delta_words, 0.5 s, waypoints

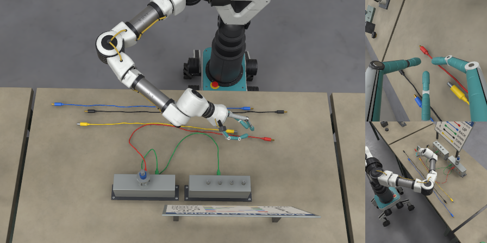R 281 1637 746, 77 64 -8, -63 77 8, 25, tips 0 -19 200, 17 10 200, -16 9 200. Base. Camera 1703, 2 90 43, 100 -2 0

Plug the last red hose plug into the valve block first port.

R right 68 down 50 near 9 cw 2 open 1t500500500i500500500m500500500 B500500500
